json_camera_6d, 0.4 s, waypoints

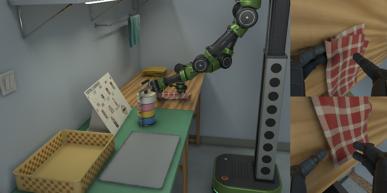R 267 -5 2240, 18 54 82, 25 -84 49, 52, tips 0 -33 145, 12 36 146, -12 35 146. L 118 -12 2279, 18 54 82, 18 -84 51, 54, tips 0 37 146, 12 -33 146, -12 -34 146. Base. Camera 787, -4 -94 -33
{"right": {"position": [0.267, -0.005, 2.240], "rotation": [-0.952, -0.114, 0.283, 0.246, -0.836, 0.491], "gripper": 0.052, "thumb": [0.000, -0.033, 0.145], "index": [0.012, 0.036, 0.146], "middle": [-0.012, 0.035, 0.146]}, "left": {"position": [0.118, -0.012, 2.279], "rotation": [-0.967, -0.054, 0.250, 0.178, -0.842, 0.509], "gripper": 0.054, "thumb": [0.000, 0.037, 0.146], "index": [0.012, -0.033, 0.146], "middle": [-0.012, -0.034, 0.146]}, "base": [0.000, 0.000, 0.000]}

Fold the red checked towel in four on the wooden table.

{"right": {"position": [0.259, -0.019, 2.210], "rotation": [-0.949, -0.109, 0.296, 0.267, -0.776, 0.571], "gripper": 0.059, "thumb": [0.000, -0.040, 0.146], "index": [0.012, 0.037, 0.146], "middle": [-0.012, 0.035, 0.146]}, "left": {"position": [0.113, -0.027, 2.249], "rotation": [-0.964, -0.043, 0.262, 0.195, -0.784, 0.589], "gripper": 0.060, "thumb": [0.000, 0.038, 0.146], "index": [0.012, -0.038, 0.147], "middle": [-0.012, -0.037, 0.147]}, "base": [0.000, 0.000, 0.000]}
